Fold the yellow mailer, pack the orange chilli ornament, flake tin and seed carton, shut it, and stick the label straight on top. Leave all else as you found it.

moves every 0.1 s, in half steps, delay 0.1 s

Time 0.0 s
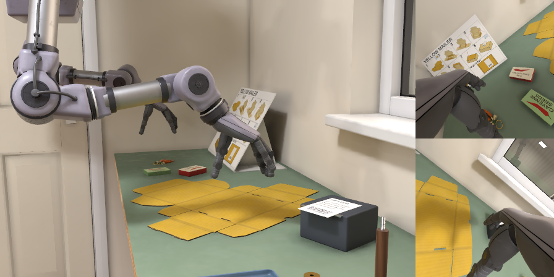C509 R517563514500600500598500522096t515488623i526605624m505606625r484606622l460602603e414519496 L455563682500600500402500478096t515512623i526395624m505394625r484394622l460398603e351503666

hold
R500494500 L500494500
R500480500e500482500 L500480500e500482500
R500466500e500464500 L500466500e501466497
R500462500e499456503 L500462500e501458495
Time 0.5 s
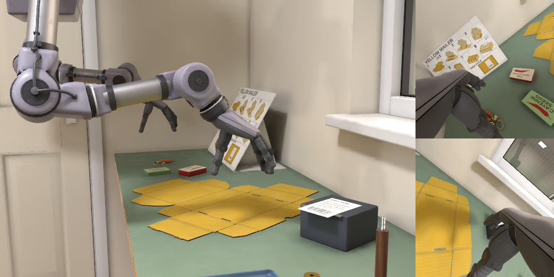C509 R517560514500600500598500522096t515488623i526605624m505606625r484606622l460602603e414519496 L455560682500600500402500478096t515512623i526395624m505394625r484394622l460398603e351502667

R500474500e499468503 L500472500e501470497
R500488500
hold
hold
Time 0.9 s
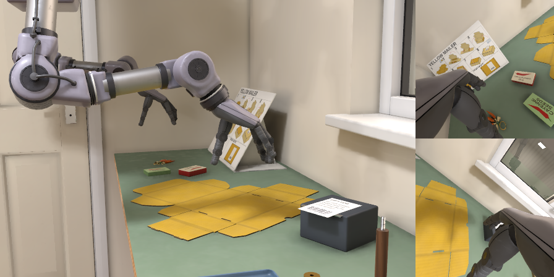C509 R517555514500600500598500522096t515488623i526605624m505606625r484606622l460602603e414512497 L455556682500600500402500478096t515512623i526395624m505394625r484394622l460398603e351495666

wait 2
B501499500
B506494500
B516486501
B527476502
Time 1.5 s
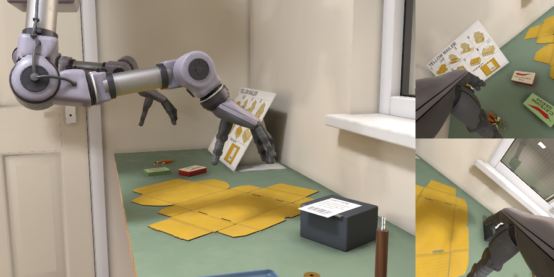C509 R518555514500600500598500522096t515488623i526605624m505606625r484606622l460602603e415512496 L455556682500600500402500478096t515512623i526395624m505394625r484394622l460398603e352495666

B536466502
B543460502
B546457503
B546457503
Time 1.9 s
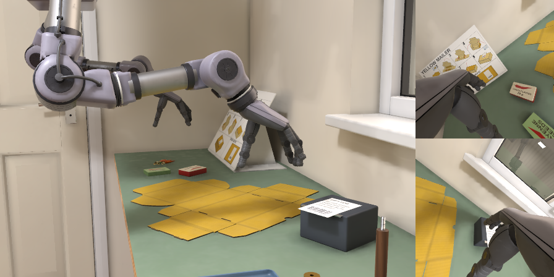C509 R534555505500600500598500522096t515488623i526605624m505606625r484606622l460602603e431512487 L471556673500600500402500478096t515512623i526395624m505394625r484394622l460398603e368495656

B544458503
B541462502
B534469502
B524478502
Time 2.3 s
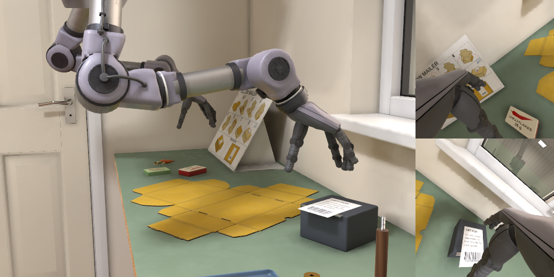C509 R557555493500600500597500523096t515488623i526605624m505606625r484606622l460602603e454512474 L493556660500600500403500477096t515512623i526395624m505394625r484394622l460398603e389495643

B513488501
hold
hold
hold
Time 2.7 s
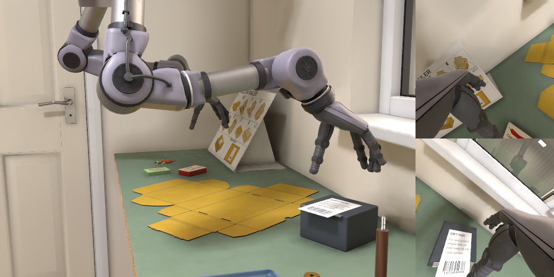C509 R566555489500600500597500523096t515488623i526605624m505606625r484606622l460602603e462512469 L501556656500600500403500477096t515512623i526395624m505394625r484394622l460398603e397495638

hold
hold
hold
R491514531502478499500 L474514481499514498500
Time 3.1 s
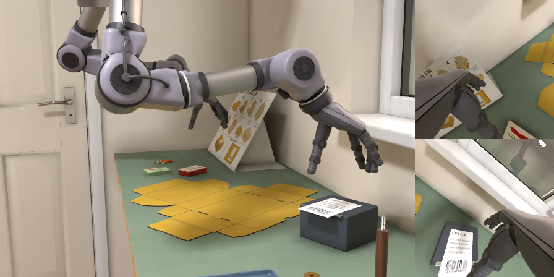C509 R565555489500600500597500523096t515488623i526605624m505606625r484606622l460602603e462512470 L500556656500600500403500477096t515512623i526395624m505394625r484394622l460398603e396495639

R482528560503456498500 L450528460499528498500
R474538577503444498500 L432536450498534497500
R477536577503442498500 L436536448500536496500
R479534578503444498500 L437536449500536496500
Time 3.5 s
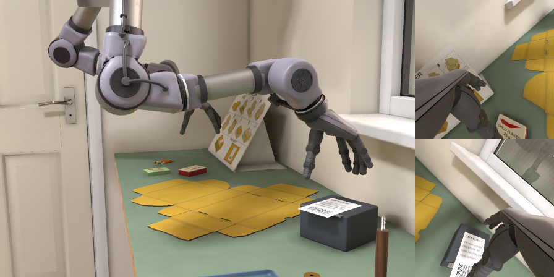C509 R562560499501600501588499547096t515488623i526605624m505606625r484606622l460602603e461513475 L492560650501600499400501492096t515512623i526395624m505394625r484394622l460398603e389491637

R478536576504444500500 L437536449498536497500
R478536576504444500500 L437536449498534497500
R478536576505444497500 L437536449498536497500
R478536576505444497500 L435536450496536498500
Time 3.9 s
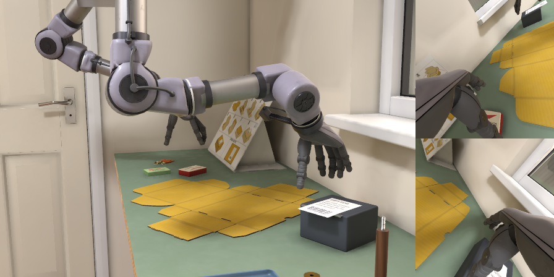C509 R557567515501600504563496578096t515488623i526605624m505606625r484606622l460602603e464515484 L479567639504600499402504517096t515512623i526395624m505394625r484394622l460398603e382485633

R477536574504444500500 L435536450496536498500
R480534575504444500500 L437536449498536497500
R478536576503444498500 L436536448498536497500
R478536576503444498500 L435536450496534498500
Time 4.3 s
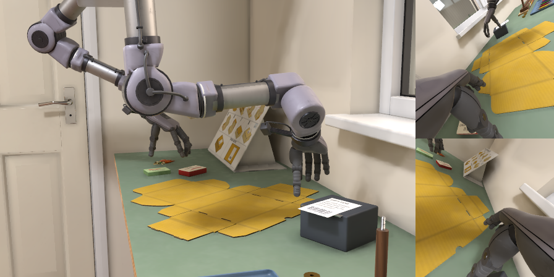C509 R553575531500600507528493596096t515488623i526605624m505606625r484606622l460602603e470516495 L466575629506600497409507542096t515512623i526395624m505394625r484394622l460398603e377481631

R478536576503444498500 L435536450496536498500
R480534575503444498500 L438536448498536497500
R480532571503448498500 L440534450498534497500
R487518545502468499500 L463522469497522499500
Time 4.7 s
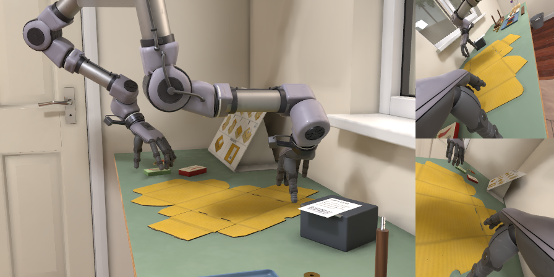C509 R548583547498600509488491599096t515488623i526605624m505606625r484606622l460602603e480515509 L453582619508600495423510563096t515512623i526395624m505394625r484394622l460398603e375480628

R494506518 L486508488
R500502500500498500500
hold
hold
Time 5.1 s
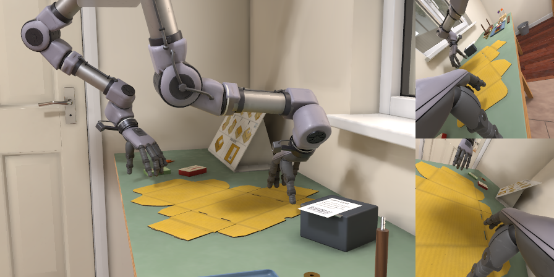C509 R547585552497599510473490596096t515488623i526605624m505606625r484606622l460602603e484513514 L448585615508599493429511570096t515512623i526395624m505394625r484394622l460398603e375480626

hold
Lt517491502i501493497m500497500
Lt548461497i502480490m500484497r499492498l500498499
Lt560431479i503471482m500471491r498479491l499493496
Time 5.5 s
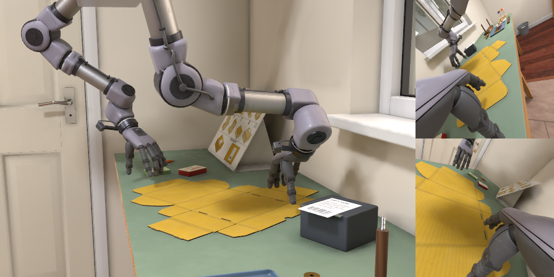C509 R547585552497599510473490596096t515488623i526605624m505606625r484606622l460602603e484513513 L448585615508599493429511570096t524508624i526392623m505392625r484394622l460398603e375480626

Lt539411459i504469476m500462481r497474486l497486489
Lt500419455m500470481r497473481l497485487
Lt481449470m500484488r498482486l497486486
Lt482478488m500492493r499489490
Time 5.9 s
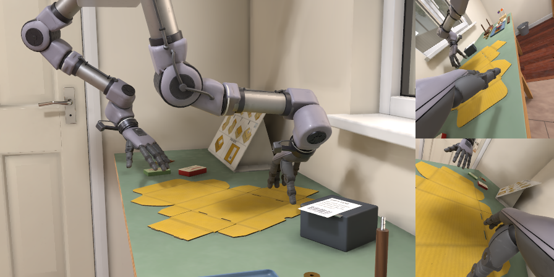C509 R547585552497599510473490596096t515488623i526605624m505606625r484606622l460602603e484513513 L448585615508599493429511570040t573411582i530361602m505351607r481363605l458386594e375480626

Lt492494497i500496496r499495495
Lt493495498
Rt517509502i501507497m500503500r500501500
Rt548539497i502520490m500516497r499508497l500502499 Lr500500499
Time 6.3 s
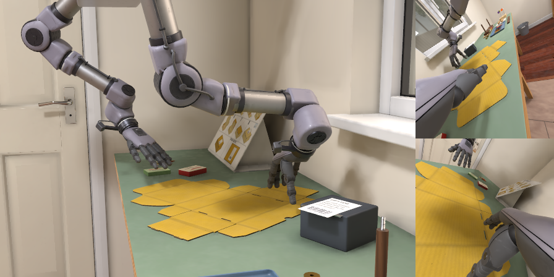C509 R547585552497599510473490596096t515488623i526606624m505606625r484606622l460602603e484513513 L448585615507599493429511570031t559398575i530357598m505346602r480355598l456381589e375480626

Rt560569479i503529482m500529491r498521491l499507496 Li500500499r500499499
Rt539589459i504531476m500538481r497526486l497514489 Li500499499r500500499
Rt500581455m500530481r497527481l497515487 Li500500499
Rm500516488r498517486l497514486 Lr500501501
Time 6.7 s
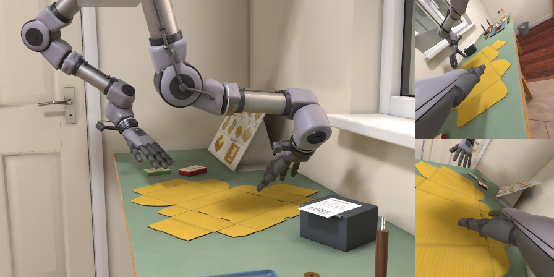C509 R547585552497599510473490596058t581565596i529636605m505641613r482629611l458610598e484513513 L448585615507599493429511570030t556396574i530356597m505346602r480355597l456381589e375480626

Rt481523488m500507493r499511490
Rt490507497i500504495
R498506501t493505498r500503497 L500508500
R497542499m500501499 L497542499
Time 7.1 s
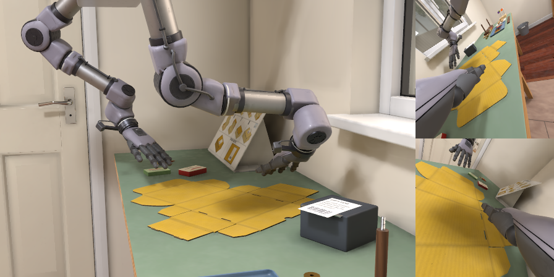C509 R547585552497599510473490596030t560601576i530640601m505653603r480644598l456619589e484513513 L448585615507599493429511570029t556396574i530357597m505346602r480355598l456381589e375480626

R496578498 L495578499
R497582495 L496582498
R499562498 L499562498
R498550501 L498548501
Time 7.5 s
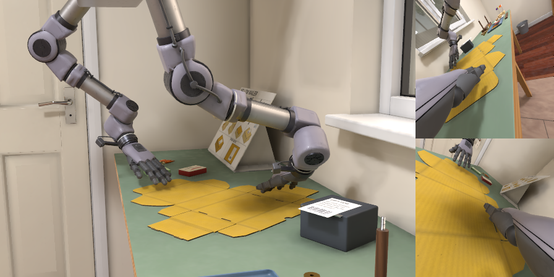C509 R546599552497599510473490596028t556604574i530641601m505653602r480645597l456619589e489512513 L447599614508599492429511570029t556396574i530357597m505346602r480355598l456381589e380488622

R495538496500502500500 L500540500500502500500
R477524470500508500500 L497524499501508502500i500501501m500504504
R453518442497516499500 L493516500502516503500i500501502m500504505r500501501
R434514421493520500500i500497503m500496505r500498502 L489512497504522507500i500501502m500505506r500502502
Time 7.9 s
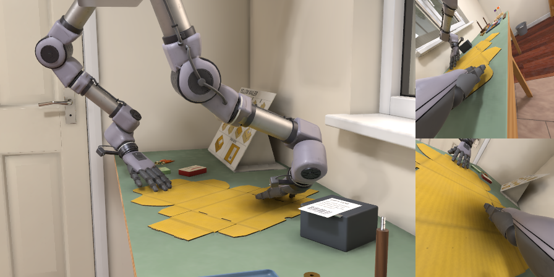C509 R544604550497599514477486596032t556604574i530645596m505657597r480646595l456619589e493511511 L448604615510599491432514572032t556396574i531355594m505342597r480353595l456381589e385493622

R428512415490522499500i500499501m500495506r500497503 L486510497504524507500m500506507
R424512417490524499500i500496503r500497504 L491508505506526506500i500504505m500507508r500504505
R421512424493524500500i500496503m500494508r500497504 L496508512507528508500
R416510427493526500500i499496503m500493508r500496505 L503508521507532508500
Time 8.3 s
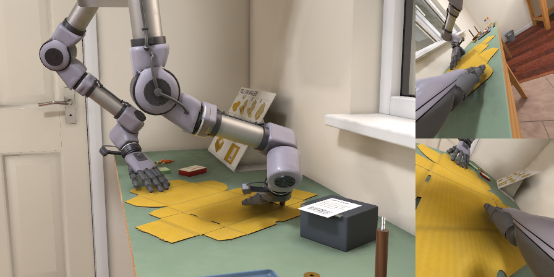C509 R532604536499599514494486599032t555604574i531645595m505658596r480647594l456619589e472516499 L447604615509599489444514582033t556396574i531354593m505342596r480353594l456381589e388495624

R416510434491528501500i499495503m500493509 L511508526506532506500i499505506r501505506
R415510441491528501500m500490511 L520508533508532505500m500508509
R418510449491530501500i500497501m500491510r501495505 L529508536509532506500i499505506m500508509r501506506
R422510456491530501500i500498501m500490511r501494506 L540510539509534506500i499506507m500509510r501506507
